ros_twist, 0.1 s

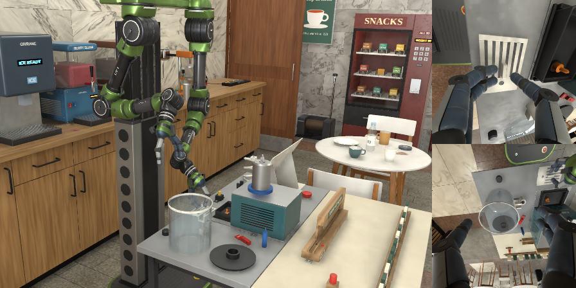R 267 -286 1094, 18 0 -98, 3 100 0, 111, tips 0 -65 146, 12 64 147, -12 63 146. L 269 -41 798, 27 -1 -96, 96 0 27, 21, tips 0 19 145, 12 -19 146, -12 -18 146. Base. Camera 1189 -1554 1623, -47 84 -29, 87 50 3

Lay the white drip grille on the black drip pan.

right_twist: {linear: {x: 0.000, y: 0.000, z: 0.000}, angular: {x: 0.00, y: 0.00, z: 0.00}}
right_gripper: {position: 0.112}
right_thumb: {thumb_x: 0.000, thumb_y: 0.000, thumb_z: 0.000}
right_index: {index_x: 0.000, index_y: 0.000, index_z: 0.000}
right_middle: {middle_x: 0.000, middle_y: 0.000, middle_z: 0.000}
left_twist: {linear: {x: 0.007, y: 0.000, z: -0.024}, angular: {x: 0.00, y: 0.00, z: 0.00}}
left_gripper: {position: 0.017}
left_thumb: {thumb_x: 0.000, thumb_y: 0.000, thumb_z: 0.000}
left_index: {index_x: 0.000, index_y: 0.000, index_z: 0.000}
left_middle: {middle_x: 0.000, middle_y: 0.000, middle_z: 0.000}
cmd_vel: {linear: {x: 0.000, y: 0.000}, angular: {z: 0.00}}
